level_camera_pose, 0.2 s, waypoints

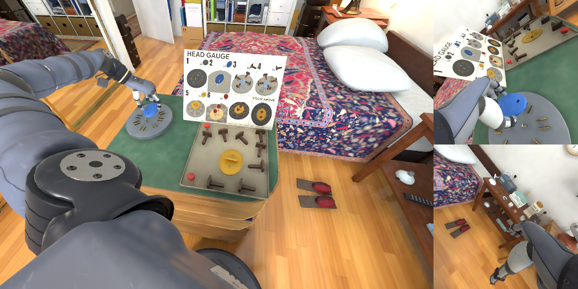R 476 259 163, 0 100 0, 97 0 23, 96, tips 15 -12 123, 21 106 124, 4 106 125, -13 107 122, -28 104 102. L -279 450 578, 1 100 0, -100 1 -9, 32, tips 15 -14 124, 15 -77 125, 6 -45 62, -10 -42 56, -22 -42 51. Base. Camera 554, 0 77 64, 100 0 0
R619565291500600500597500523096t500500500i500500500m500500500r500500500l500500500 L430613394501600500400501491032t500500500i500500500m500500500r500500500l500500500 B500500500

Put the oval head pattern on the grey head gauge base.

L423617401500600500400500492017t500486499i501514498l501501501
